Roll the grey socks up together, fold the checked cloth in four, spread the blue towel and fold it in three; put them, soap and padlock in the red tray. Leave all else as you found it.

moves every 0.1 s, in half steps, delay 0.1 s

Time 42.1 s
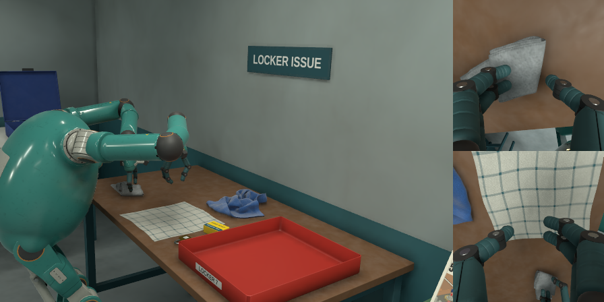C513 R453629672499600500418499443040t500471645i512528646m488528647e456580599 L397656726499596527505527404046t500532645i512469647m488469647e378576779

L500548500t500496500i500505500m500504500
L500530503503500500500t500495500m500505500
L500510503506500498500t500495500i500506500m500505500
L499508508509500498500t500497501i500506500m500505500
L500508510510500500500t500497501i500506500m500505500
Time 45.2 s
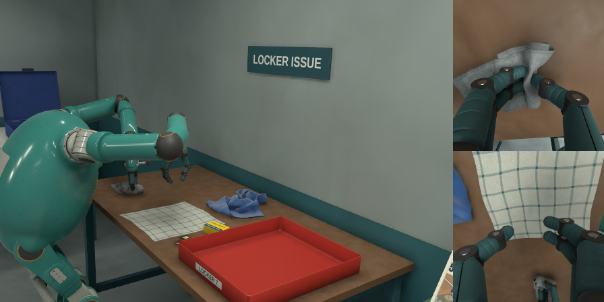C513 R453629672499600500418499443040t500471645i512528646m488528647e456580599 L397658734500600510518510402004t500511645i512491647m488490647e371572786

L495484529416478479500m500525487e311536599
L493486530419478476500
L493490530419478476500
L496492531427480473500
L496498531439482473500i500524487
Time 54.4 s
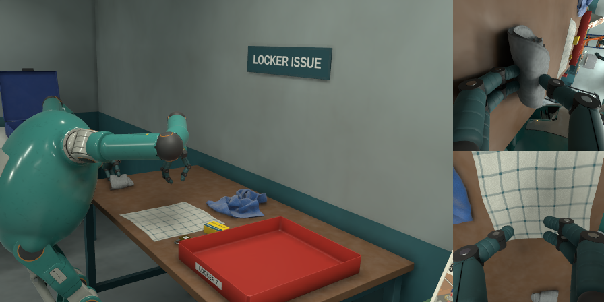C513 R453629672499600500418499443040t500471645i512528646m488528647e456580599 L369660771557553437535415461025t500522646i512480646m488480646e283577802

L482470519520502520500t500508499i500490500m500490500
L481456517532502531500t500511500i500490500m500490500
L490452510540500535500
L504458495540500535500
L515464483536500533500
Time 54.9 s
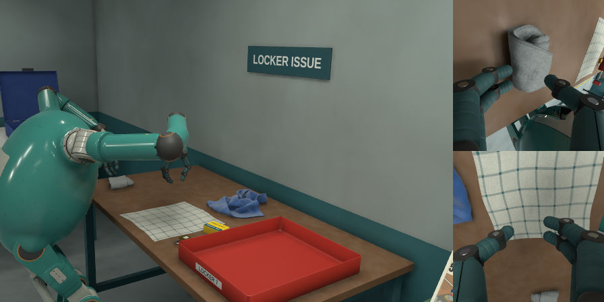C513 R453629672499600500418499443040t500471645i512528646m488528647e456580599 L365651775541579454552438441044t500531646i512470646m488470646e279565797

L519466483533498530500
L524468479533498530500
L533480467536498533500
L546490458538498534500e652600560
L553492451540498532500e696574539
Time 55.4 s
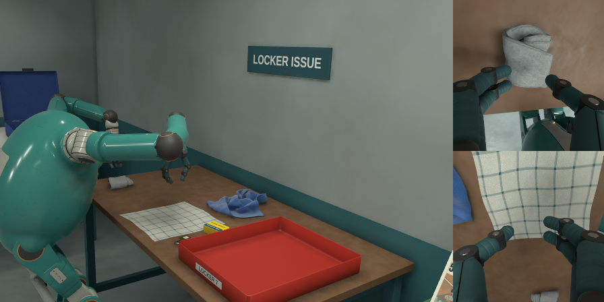C513 R453629672499600500418499443040t500471645i512528646m488528647e456580599 L372643767515597482565477428046t500532646i512469646m488469646e291575805

L541492461532498526500e662532514
L517496482517500512500
hold
hold
hold
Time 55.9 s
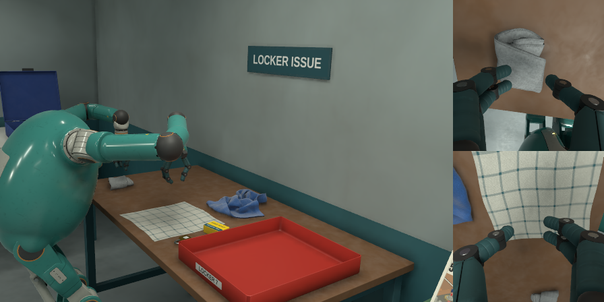C513 R453629672499600500418499443040t500471645i512528646m488528647e456580599 L378643762500600500567500426046t500532646i512469646m488469646e321585809

hold
R498500507500506500500 L502500496t500499500i500501500
R487500548500526500500 L515500481t500497499i500502500m500502500
R475500592500548500500 L529500465500502500500t500489498i500508499m500508499
R470500612500558500500 L537500459500506500500t500496500i500502500m500502500
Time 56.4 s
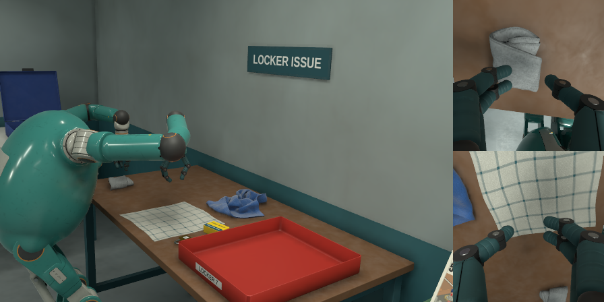C513 R451629679499600500411499455040t500471645i512528646m488528647e458582603 L380643759500600500567500426043t500530645i512471646m488470646e324586809

R466500614500560500500e522510624 L537500456t500489497i500509498m500508498
R465504612500560500500 L533500454501504502500t500504501i500498501m500498501
R468508610500560500500 L526500455501504502500i500497501
R468514610501560502500 L519502453500504500500
R468518610503560500500 L512502453500504500500
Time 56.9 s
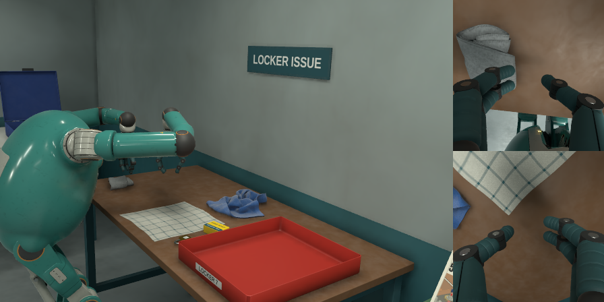C513 R443631710499600500400499509040t500471645i512528646m488528647e463586637 L389643747499600501563501423037t500527645i512473647m488473647e342590805

R469524607503558500500 L503502452500504500500
R469528607501558502500 L497502450500504500500
R469534607501558502500e463510596 L490502447500504500500
R469536607502558499500 L487502447500506500500
R469538604502556499500 L485502448
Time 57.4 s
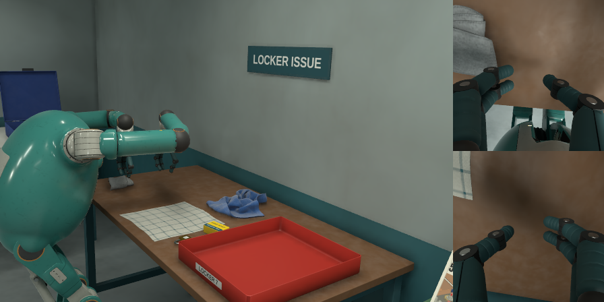C513 R434638739498600501420498560040t500471645i512528646m488528647e455589665 L388643733499600501560502420040t500529645i512472647m488472647e355592799

R471534598503552500500 L485504451500504500500
R483522561503534500500 L491502469
R496508521
hold
hold
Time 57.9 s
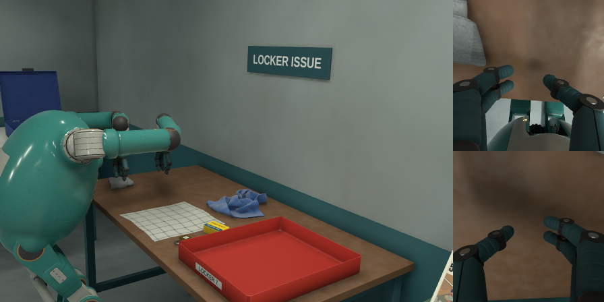C513 R429644756499600502442498582040t500471645i512528646m488528647e444592683 L386644725499600502558502419040t500529645i512472647m488472647e364593794

hold
hold
B500499500
B500497500
B499493500
B499489500
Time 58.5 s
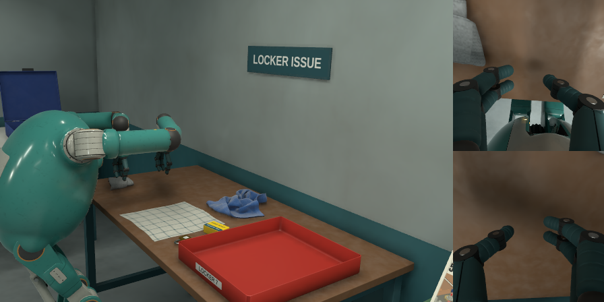C513 R430644756499600502442498581040t500471645i512528646m488528647e445592682 L386644724499600501558502419040t500529645i512472647m488472647e364593794

B498486500
B498483500
B498480500
B498476501
B497473501
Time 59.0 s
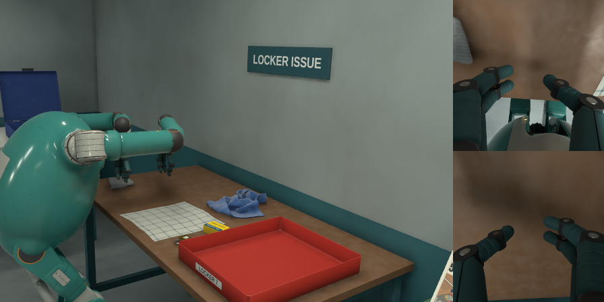C513 R434644748499600502442498581040t500471645i512528646m488528647e449592675 L390644717499600501558502419040t500529645i512472647m488472647e367593787

B497471500
B497469500
B497467500
R500500500 B496465501
B496464501
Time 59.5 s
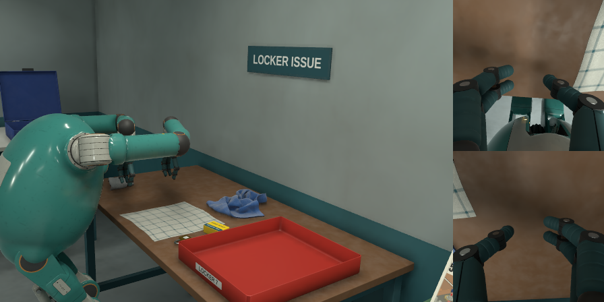C513 R441644734499600502442498581040t500471645i512528646m488528647e457592660 L398644703499600501559502419040t500529645i512472647m488472647e375593772

B496463501
B496462500
B496461500
B496461500
B496461501
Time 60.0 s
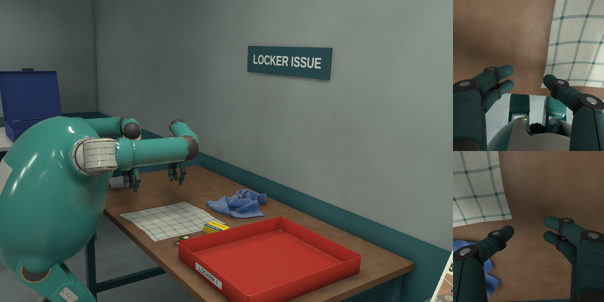C513 R451644716499600502442497581040t500471645i512528646m488528647e466592643 L407644685499600501559502419040t500529645i512472647m488472647e384593754

B496462501
B496463500
B496464500
B497465500
B497467501
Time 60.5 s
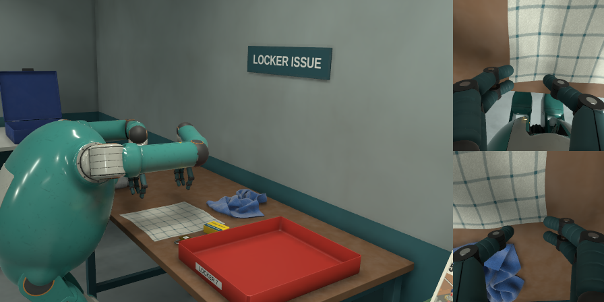C513 R460644698499600502441497581040t500471645i512528646m488528647e476592625 L417644667499600501559502419040t500529645i512472647m488472647e394593736

B497470501
B497472500
B497474500
B497477500
B498480500
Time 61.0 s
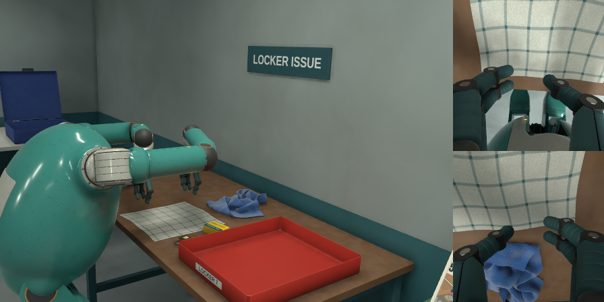C513 R468644684499600502441497581040t500471645i512528646m488528647e484592610 L425644652499600501559502419040t500529645i512472647m488472647e402593722

B498484500
B499487501
B499490501
B499494500
hold
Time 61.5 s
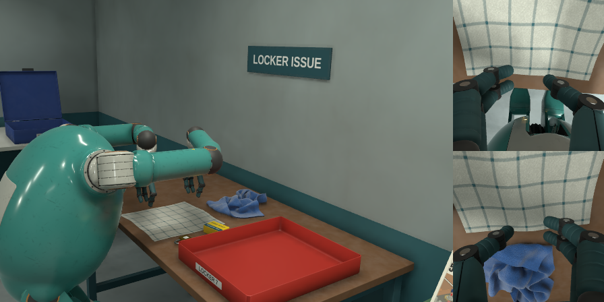C513 R472644677499600502441497581040t500471645i512528646m488528647e488592603 L429644645499600501559502419040t500529645i512472647m488472647e406593714

hold
hold
hold
hold
hold
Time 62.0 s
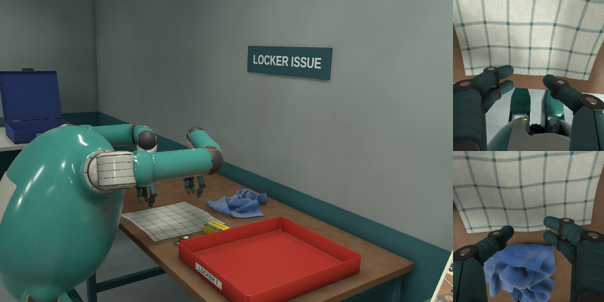C513 R472644676499600502441497581040t500471645i512528646m488528647e488592603 L429644645499600501559502419040t500529645i512472647m488472647e406593714

hold
R500504500 L500504500
R500526500 L500526500
R500554500500502500500 L498552501500502500500
R500568500 L498564504
R500566500500502500500 L498566504502502499500
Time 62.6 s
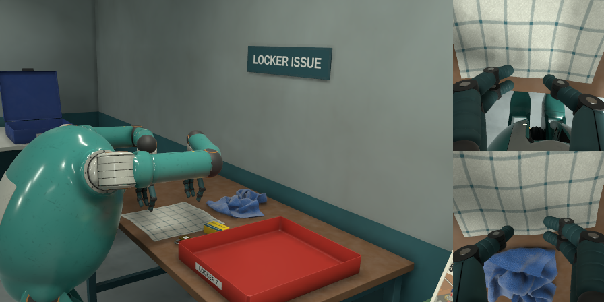C513 R472650676499600502442498581040t500471645i512528646m488528647e488595602 L429650645499600501559502419040t500529645i512472647m488472647e405597714

R499562498 L498560501502502499500
R497552500 L498550501500502500500
R500538500 L498536501
R500524500 L500522500
R499518498 L500512500
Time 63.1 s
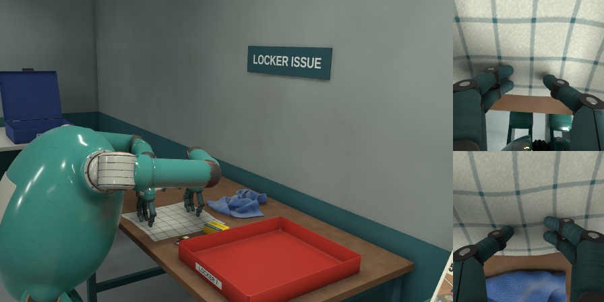C513 R472664676499600502442498582039t500472645i512528646m488528647e487603602 L428664645499600502557502418040t500529645i512472647m488472647e403607714

R500516500t500499501 L500512500
R500512500 L498510501m500501500
R502510499 L498508501t500502501
R500508497 L498506501
Rt500499502 Lt500503501
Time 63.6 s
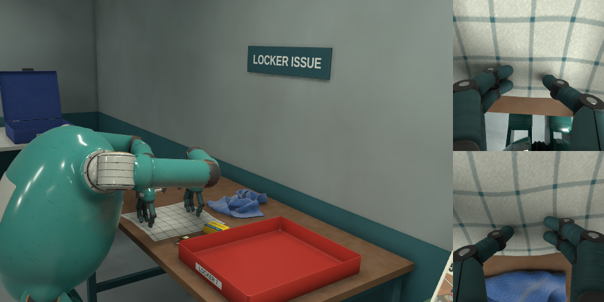C513 R472664676499600502442498582039t500471645i512528646m488528647e486603603 L428665645499600502557502418039t500528645i512472647m488471647e402607714

R500506500 L498504501501500502500
Rt500501502i500498501m500496500 Lt500499501i500504500m500504500
Rt500505501i500496501m500495500 Lt500496501i500505500m500505500
Rt500506500m500495500 Lt500496500i500505500m500505500
R500508500t500507499i500494500m500495500 L500506503t500495500i500505500m500505500
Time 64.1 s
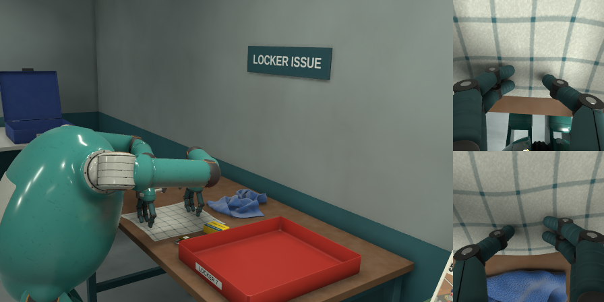C513 R472664676499600501442498582036t500473646i512527647m488525647e487603602 L429665645499600502557502418036t500527646i512475647m488474647e403607714

Rt500507500i500494500m500495500 Lt500495500i500505500m500505500
R498506501i500494500m500495500 L498506504t500495500i500505500m500505500
Rt500505500i500494500m500495500 Lt500495500i500505500m500505500
Rt500505500i500494500m500495500 Lt500495500i500505500m500505500
R500508500t500505500i500494500m500495500 Lt500495500i500505500m500505500
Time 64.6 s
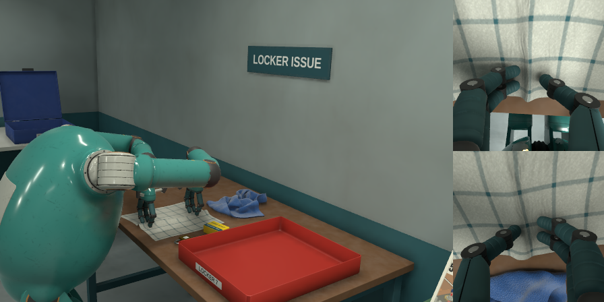C513 R472664676499600502442498582020t500482646i512519647m488518647e487603602 L429665645499600501557502418025t500523646i512482647m488481647e402607714

Rt500505500i500494500m500494500 Lt500495500i500505500m500505500
Rt500505500i500494499m500494499 Lt500495500i500505500m500505500
Rt500504500i500494499m500494499 Lt500495500i500505500m500505500
Rt500504501i500494500m500495500 Lt500495500i500505500m500505500
Rt500504500i500495500m500496500 Lt500495500i500505500m500505500
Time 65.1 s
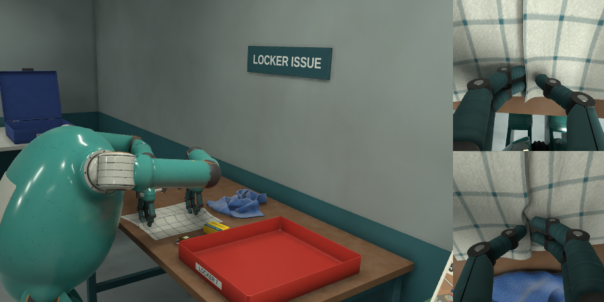C513 R472664676499600502442498582004t500490645i512511647m488510646e487603602 L429665645499600502557502418012t500517646i512489647m488489647e402607714

R500508500t500504500i500495500m500496500 Lt500495500i500505500m500505500
Rt500504500i500494500m500495500 Lt500495500i500505500m500505500
Rt500499501m500495500 Lt500495500i500505500m500505500
Rt500499500i500494499m500494499 Lt500494500i500506500m500505500
R502508499t500505498i500495498m500495498 Lm500505500
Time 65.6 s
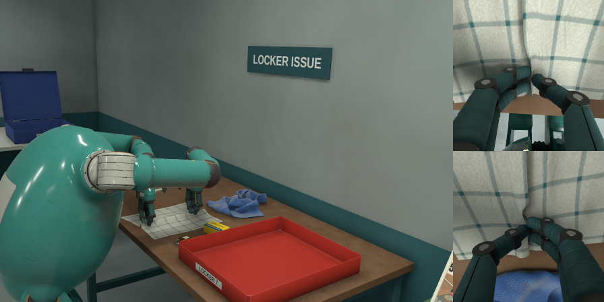C513 R472664676499600502442497582000t500492646i512506648m488507648e487603602 L429664645499600502557502418001t500513646i512495647m488495647e403607714

Rt500518491i500486493m500486493 Lt500493497i500506497m500505498
Rt500528483i500478487m500478487 L497508502t500480490i500516492m500514493
Rt500531479i500476485m500475485 L497506502t500469482i500524486m500522487
Lt500466478i500527484m500525485
R502506499500502500500i500481488 Lm500524485
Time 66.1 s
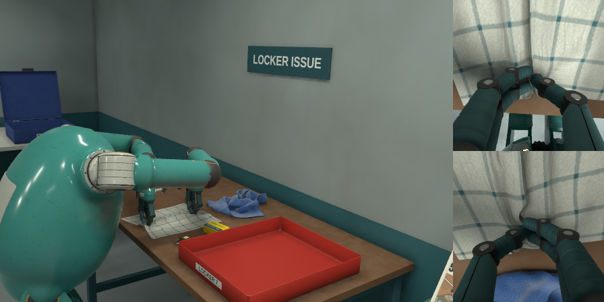C513 R472664676499600502442497582000t500495644i512499645m488505647e487604602 L429664645499600502557502418000t500511646i512497647m488499646e403607714

Rt500528481 Lt500467479
hold
hold
R500466503 L496462505
R498424507 L493420508
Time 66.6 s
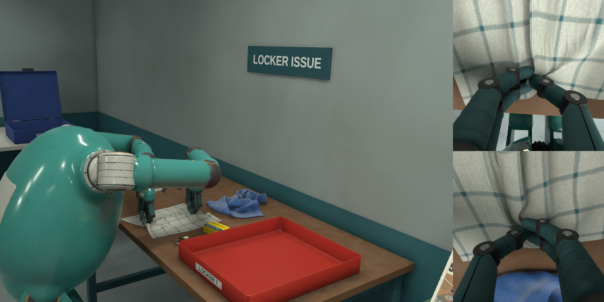C513 R472664676499600502443497582000t500497643i512498644m488504646e487604602 L428664645498600502557503418000t500509645i512498646m488499646e403607714

R493400513t500523484 L491402512
R487404515 L486406518
R481408525501500502500 L482408526502500503500
R476412534504500505500 L477412535506500505500
R470416540505500506500 L472418542508502507500e463416518
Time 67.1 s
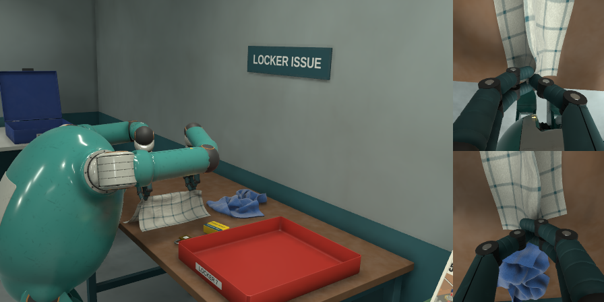C513 R469638681498600504443496582000t500501642i512497643m488504646e485592606 L425638650498600503557504418000t500509645i512499646m488499646e401591717

R470424540505500504500 L472424542508502507500e453410518
R481454527 L481454525e469444509
R495492506504500502500 L495490506502500503500e497488500
R512536486510500507500e537528466 L510534487509500508500e544514479
R524564472518500514500 L524564472518498514500e583508451
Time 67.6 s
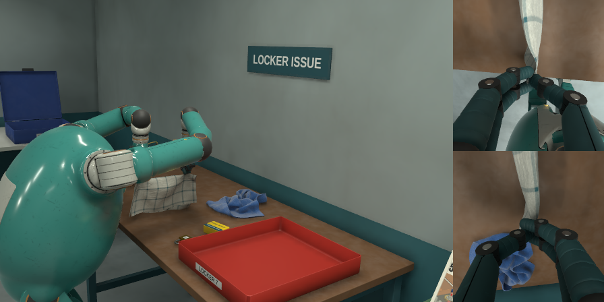C513 R464627688494600508443490582000t500501642i512497643m488504646e479583612 L420626657494599508557510418000t500509645i512499646m488499646e393576720

R528576464523500517500 L528576461525500516500e600502436
R528574461523500517500 L527574459524500515500e597502423
R530568457521500514500 L529568455520500513500e587514423
R533564452517500512500 L533562452516500511500e578512420
R538560448514500512500 L537558446514500509500e571508412
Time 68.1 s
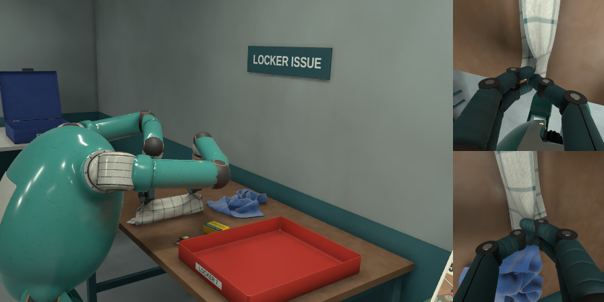C513 R471646677481594527446467578000t500501642i512497643m488504646e494601592 L427646647480594528554534423000t500509645i512499646m488499646e417578703

R540556444513500510500 L539556442513500507500e563518411
R540552444513500510500 L539552442512500509500
R540550444512500509500 L537550444512500509500
R539544445510500507500 L537542444509500505500e535526415
R535534450506500505500t500521485i500484490m500477486 L534532449505500504500t500469480i500524485m500523486e528502421
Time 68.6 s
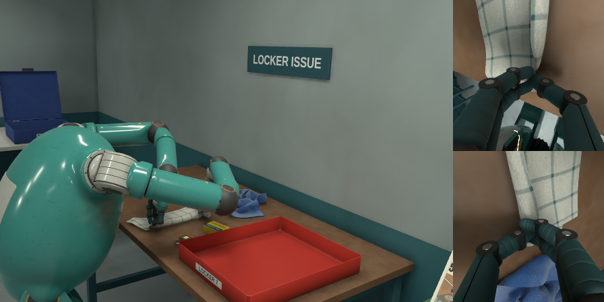C513 R482660662473588538450453573000t500501642i512497643m488504646e501614569 L438660632472588539550548428000t500509645i512499646m488499646e434585679

R521518469504500502500t500512491i500493495m500486491 L520518470t500478487i500514491m500513492e515492451
Rt500493500i500510501m500503497 L505508491500502500500t500497496i500496498m500495498
Rt500480504i500519503m500515500 L500500500t500510500i500483500m500482501
Rt500477505i500521504m500518502 Lt500513501i500481501m500481501
Rt500482504m500514502 Lt500513502i500484502m500484502
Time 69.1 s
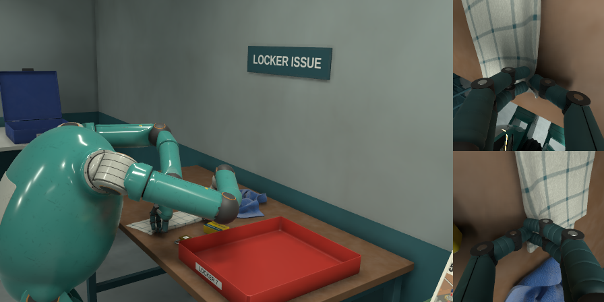C513 R485663657472587541450450571001t500491643i512507644m488511645e501617559 L441663627471586541549550429006t500513644i512490645m488489646e437585668

Rm500506501 Lt500506501i500493501m500493501
R502504499t500494501 Lt500506501m500499500
R502500499497500500500t500494502i500501500 L501498502499500498500
R502478499488500494500 L501476502490500493500t500506502i500501500
R500454497479498486500t500489502i500504500m500504500 L501452504479496486500t500510502i500496500m500496500
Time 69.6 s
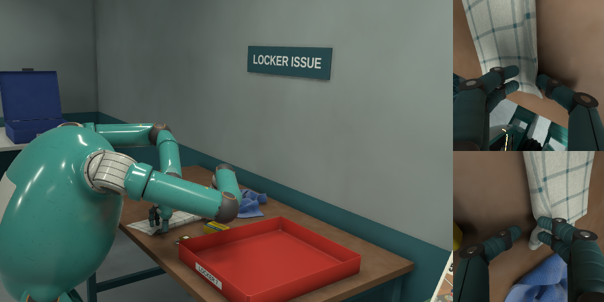C513 R485662657472588539450452572023t500480645i512520647m488520647e501617560 L442662627472587540550549428024t500521645i512479647m488480647e437585668

R498444497477486477500t500490500i500508500m500508500 L495444519479486479500t500509500i500492500m500492500
R497450492481472475500t500494500 L491450537481474475500t500505500i500493500
R494460489484458472500t500499500 L487460555484458472500
R492466486487446473500t500501500 L484466571485446474500
R491470485483440475500 L482470575485442477500
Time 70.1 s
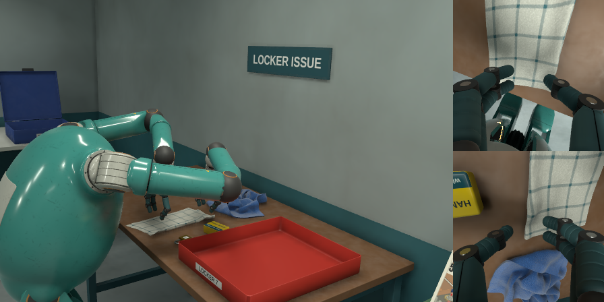C513 R485650654487597519425478563040t500471646i512527647m488528647e503604570 L440649635487597519575522437040t500530646i512473647m488472647e427574690

R488474484483440478500 L485474572483440478500
R481480485483440481500 L492480569484438482500
R473490485483440485500 L499490561485440487500
R464500482488436491500e495484519 L509500554491438492500e436498541
R457508483496434498500 L518506547496434498500e465496520
